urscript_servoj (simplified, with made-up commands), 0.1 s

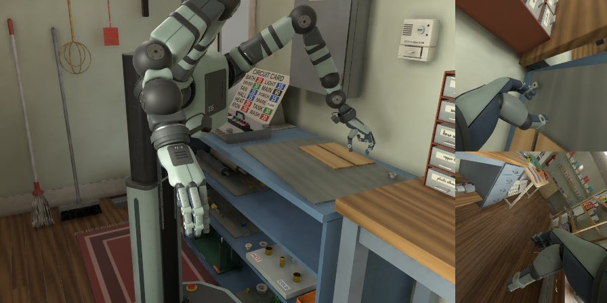R joints 141 5 -78 121 -50 3 -4, 342 -537 248, 0 0 -100, 77 -64 0, 81, tips 13 -10 103, 18 89 104, 3 90 105, -11 90 102. L joints 132 12 -20 109 -13 15 -9, 523 355 109, 1 0 -100, -98 -18 -1, 43, tips 13 -12 104, 19 -66 105, 6 -67 105, -8 -34 55. Torso joints 754. Base. Camera 632 -1045 566, -38 86 -33, 91 41 1
right: servoj([2.4524, 0.0913, -1.3600, 2.1068, -0.8652, 0.0537, -0.0632])
right: rq_move(0)
right: set_thumb([0.013, -0.010, 0.103])
right: set_index([0.018, 0.089, 0.104])
right: set_middle([0.003, 0.090, 0.105])
right: set_ring([-0.011, 0.090, 0.102])
left: servoj([2.3069, 0.2147, -0.3406, 1.9042, -0.2219, 0.2612, -0.1563])
left: rq_move(121)
left: set_thumb([0.013, -0.012, 0.104])
left: set_index([0.019, -0.066, 0.105])
left: set_middle([0.006, -0.067, 0.105])
left: set_ring([-0.008, -0.034, 0.055])
set_torso([0.754])
set_base([0.000, 0.000, 0.0000])

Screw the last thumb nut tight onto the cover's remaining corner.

right: servoj([2.4511, 0.0902, -1.3587, 2.1055, -0.8643, 0.0536, -0.0613])
left: servoj([2.2315, 0.1788, -0.2808, 1.7830, -0.0781, 0.2133, 0.0693])
set_base([0.000, 0.000, -0.0003])
